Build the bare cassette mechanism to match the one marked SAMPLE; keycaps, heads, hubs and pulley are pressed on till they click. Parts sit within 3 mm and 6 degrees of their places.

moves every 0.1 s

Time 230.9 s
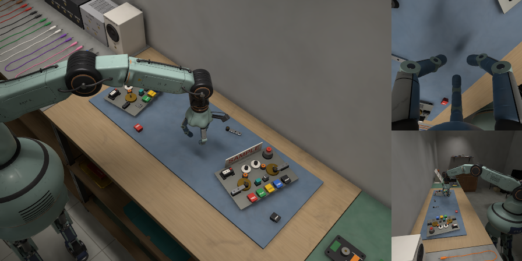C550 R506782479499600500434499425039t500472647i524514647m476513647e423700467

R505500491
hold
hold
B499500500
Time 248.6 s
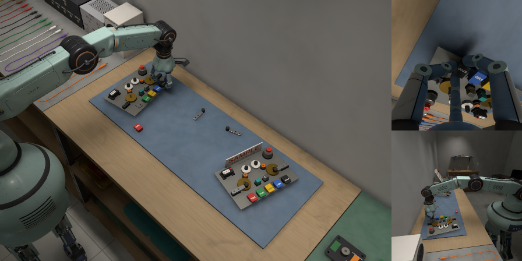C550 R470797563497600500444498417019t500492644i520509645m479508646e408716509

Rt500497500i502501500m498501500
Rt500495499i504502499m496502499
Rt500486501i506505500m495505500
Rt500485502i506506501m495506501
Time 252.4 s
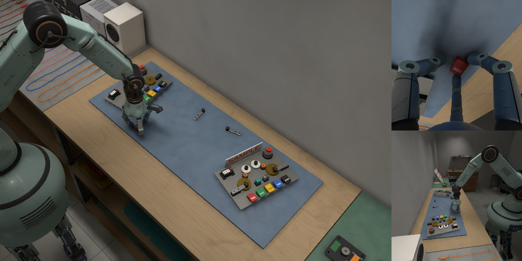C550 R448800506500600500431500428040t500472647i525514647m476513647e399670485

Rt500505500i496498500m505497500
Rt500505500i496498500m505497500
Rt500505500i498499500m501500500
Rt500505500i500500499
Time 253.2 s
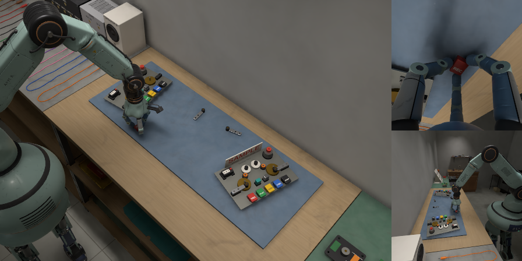C550 R448800506500600500431500428029t500484647i523513646m479512647e399670485

Rt500505500i500501500
Rt500501499i498498499m504498498
Rt500504497i492495497m509495496
Rt500507495i487492494m514492493
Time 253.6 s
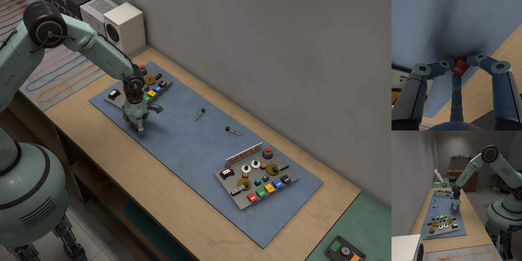C550 R448800506500600500431500428026t500487646i523513646m479512647e399670485

Rt500509495i486493494m514492494
R500496500500496500500i487494495
R500489501500489499500
R500484502500476499500m513494494
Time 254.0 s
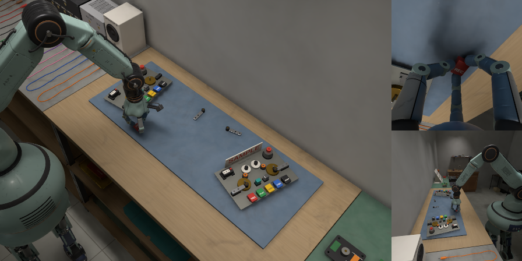C550 R448799506500600500434500425023t500488645i522512645m481510646e397669485

R500481503501463499500
R500482505501456500500
R499484507500455499500
R500487510500454499500
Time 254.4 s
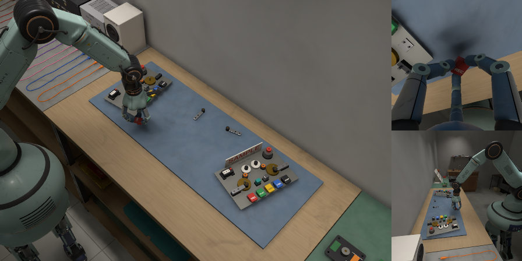C550 R448791508501600501492501400023t500488645i522512646m481510646e393665484

R500489511500454499500
R500492511500454499500
R499494512500455498500
R499495513500455498500
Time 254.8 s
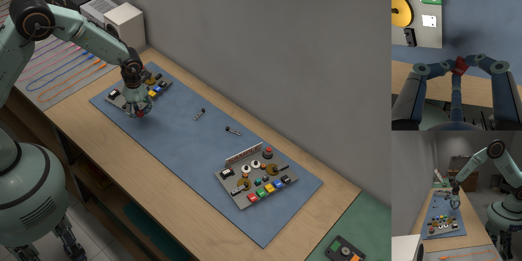C550 R448787512501600502550501414023t500488645i522512646m481510646e391664485

R499497514500454498500
R500499514500454498500
R500499514500454498500
R500499515499454498500t500507497i486494494
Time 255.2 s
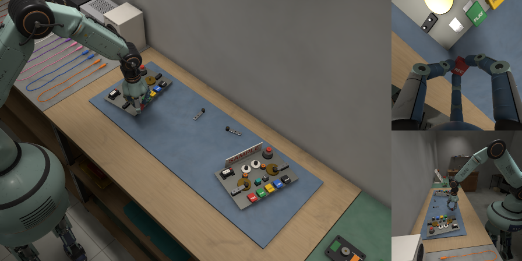C550 R448786519503600503597498474023t500488645i522512646m481510646e390664487

R500500515499455498500
R499501516499454498500
R499502516499454497500
R500505516500454497500
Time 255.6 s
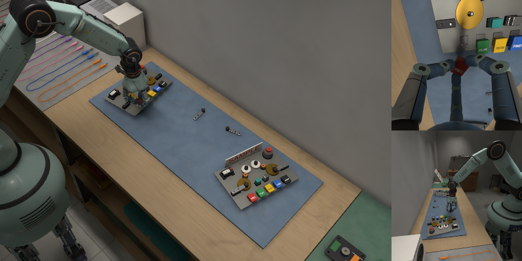C550 R448786526504600504591495541023t500488645i522512645m481510646e390666491

R499510516499454497500
R499514512499466498500
R500516506500481499500
R501512501500492499500
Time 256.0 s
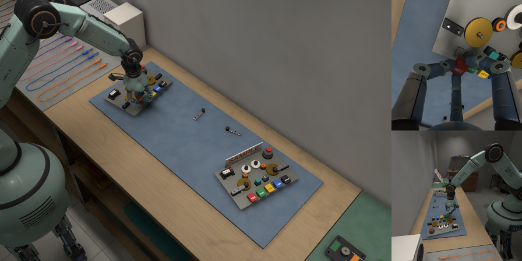C550 R448792531504600505559494580023t500488645i522512645m481510646e392670494

R500506499
hold
hold
hold
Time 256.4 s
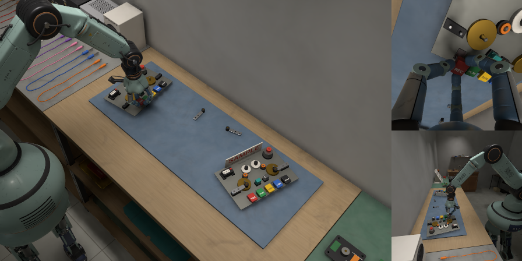C550 R448793531504600505558493581023t500488645i522512645m481510646e392671495

R500500500500500501500
R500501499
R500503498499499501500
R500504498499499502500
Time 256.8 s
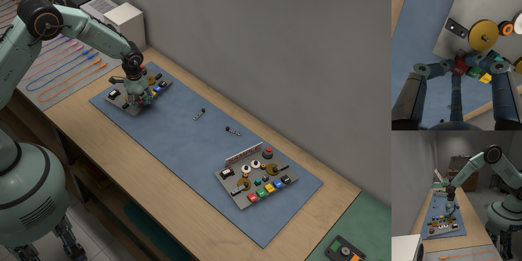C550 R447794531503600504557495582023t500488645i522512645m481510646e393671495

R500504499
R500505499
R499505500
R499504500
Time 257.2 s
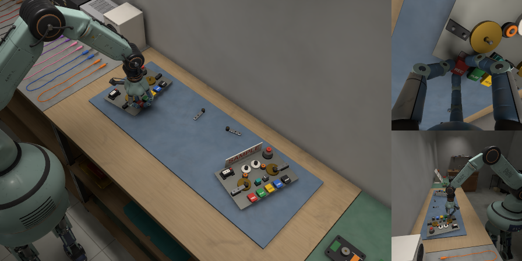C550 R447796530502600504557496582023t500488645i522512645m481510646e394672495

R500502500
hold
hold
R500501500t500509495i483492492m517493492
R500503500t500514493i477489488m523490488
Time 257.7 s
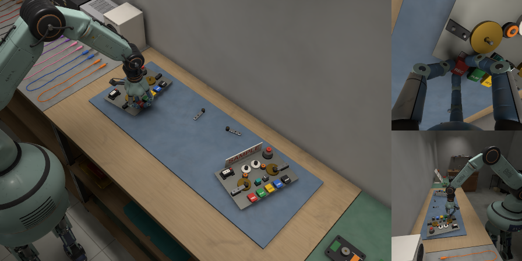C550 R447796530502600504557496582022t500489645i521512645m481510646e394673495

R500506500t500514492i477488487m524489487
R500507500
R500509501i477489488
R500510501m524489487
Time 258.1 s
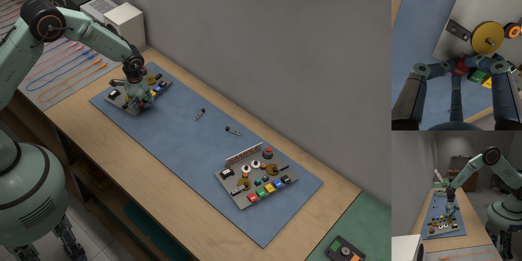C550 R447797530502600504557495582021t500490644i521511644m481510645e394673495

R500512501t500514492i478488489m523488487
R500514501
R501500501500500500500
hold
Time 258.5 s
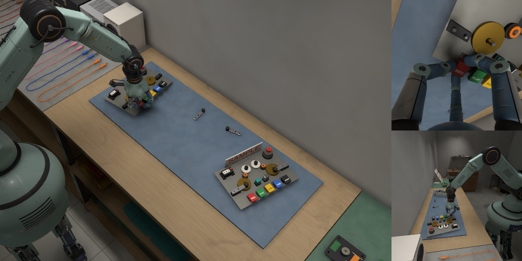C550 R447797530502600505557495582020t500490644i521510645m481508645e394673495

hold
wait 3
R500500500
hold
hold
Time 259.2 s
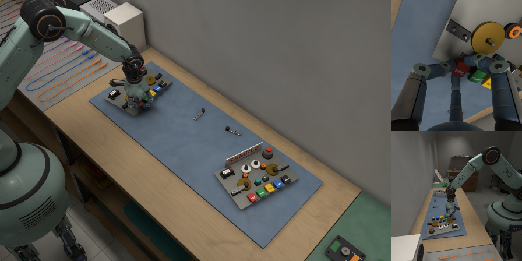C550 R447797530502600504557495582021t500490644i522510645m481509645e394673495

hold
Rt500511494i482492491m519491490
Rt500504498i493497497m507497497
Rt500499500i501500500m499500500
Rt500497500i502501500m498501500
Rt500495500i504502500m496502500
Rt500485501i506505500m494505500
Rt500485502i506506501m494506501
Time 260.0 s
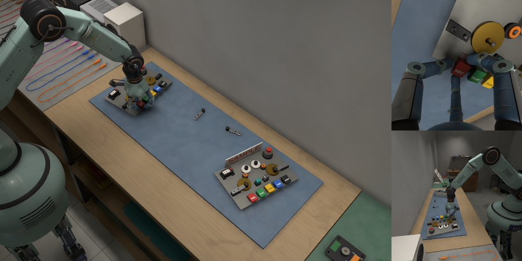C550 R447797530502600505557495582035t500480645i527513645m476512646e394673495

Rt500489502i501503501m499503501
Ri497500501
R500495501i495498500
R501488501499499500500
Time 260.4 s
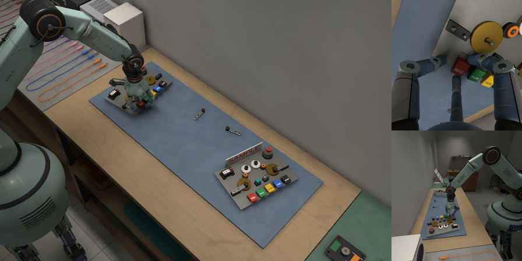C550 R447796530502600504557495582040t500472646i525514646m476514647e394673495

R503476504499498500500i498499500
R506468509500495500500
R518477524501487498500
R531492540502479496500
